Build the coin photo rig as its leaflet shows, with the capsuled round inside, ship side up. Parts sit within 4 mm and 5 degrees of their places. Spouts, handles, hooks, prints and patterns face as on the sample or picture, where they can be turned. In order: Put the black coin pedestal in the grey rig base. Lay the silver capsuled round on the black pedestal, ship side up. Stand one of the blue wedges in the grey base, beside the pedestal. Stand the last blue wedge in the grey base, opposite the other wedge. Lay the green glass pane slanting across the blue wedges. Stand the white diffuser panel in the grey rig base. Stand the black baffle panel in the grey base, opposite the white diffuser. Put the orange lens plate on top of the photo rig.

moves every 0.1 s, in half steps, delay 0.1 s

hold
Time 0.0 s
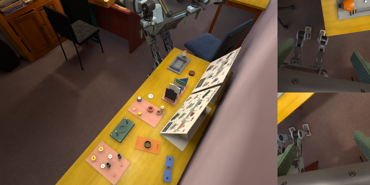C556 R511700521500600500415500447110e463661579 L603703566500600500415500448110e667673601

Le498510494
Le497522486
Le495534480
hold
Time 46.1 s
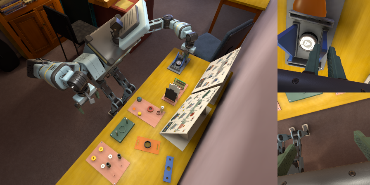C556 R424700365500600500441500419110e358662401 L596758514499600499581500441016e558711581

L496450490500508500500e505476488
L493450478500516500514
L484464451500532500500
L477480429500548500500
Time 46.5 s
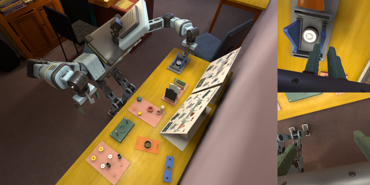C556 R424700366500600500441500419110e358662401 L595747511499600499577500436016e559707578

L474494419500556500500
L472502419500558500500
L472508419500558500500
L472508419500558500500e511492436
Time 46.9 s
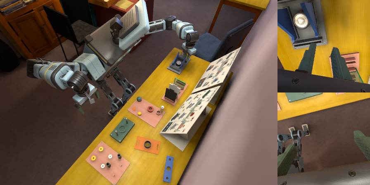C556 R424700365500600500441500419110e358662401 L590745495499600500545500411030e563706566

L472508417500558500500
L472508417500556500500
L472510419500556500500
L474506419498558500500
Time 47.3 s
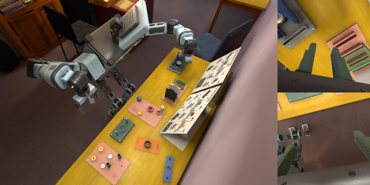C556 R424700365500600500441500419110e358662401 L583747477499600500503500400030e565705550

L474508419498556500500
L474512423500554500500
L477514431500548500500e489500439
L481516443498540500500e490498451
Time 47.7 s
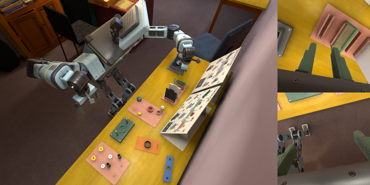C556 R424700365500600500441500419110e358662401 L577749459499600500461500408030e564706534

L486518461498528500500
L493520480500516500500
L498508492
hold
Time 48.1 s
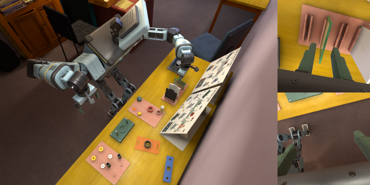C556 R424700365500600500441500419110e358662401 L574752450499600500441499419030e562707526

hold
hold
L500500500500500500486
L500504500
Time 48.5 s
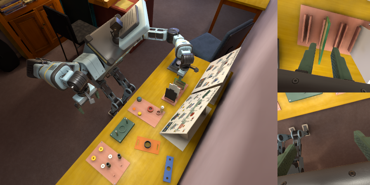C556 R424700365500600500441500419110e358662401 L574753450499600500441499419030e562707526

L500510500
L502512500
L502512500
L500512500
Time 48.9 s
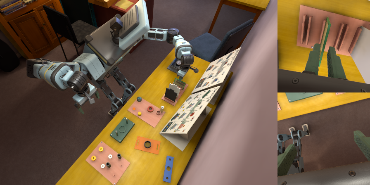C556 R424700365500600500441500419110e358662401 L574755449499600500441499419016e562708526

L500512500
L500510500
L500510500
L500512500
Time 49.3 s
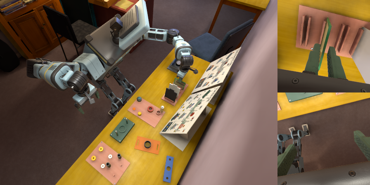C556 R424700365500600500441500419110e358662401 L574757449499600500441499419016e563709526

L500512500
L500510500
L500510500
L500512500
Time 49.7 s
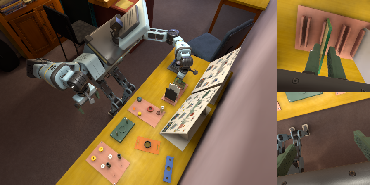C556 R424700365500600500441500419110e358662401 L574760449499600500441499419016e563710526

L500510500
hold
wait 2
L500500500500500500484
L500498500
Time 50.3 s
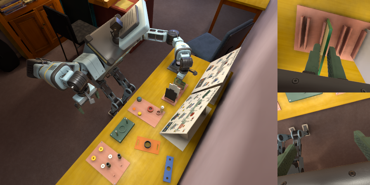C556 R424700365500600500441500419110e358662401 L574762449499600500441499419016e563711526

L500490500
L500476500
L500460502
L502450510496500502500
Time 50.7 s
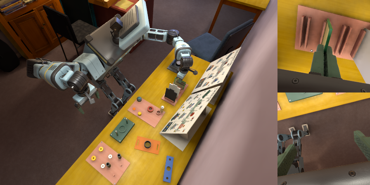C556 R424700365500600500441500419110e358662401 L574759450499600500441499419003e563710526

L506452536490500507500
L513460565483500513500e514494591
L516478585477500517500e512510615
L516490591475500519500e504520624
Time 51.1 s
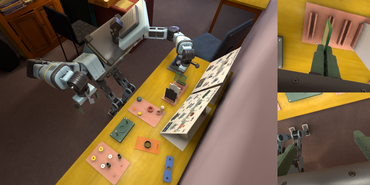C556 R424700365500600500441501419110e358661401 L576749457494600492441490420003e564708536

L515498593475500519500
L516496591475500519500
L515498593475500519500
L515498593475500519500
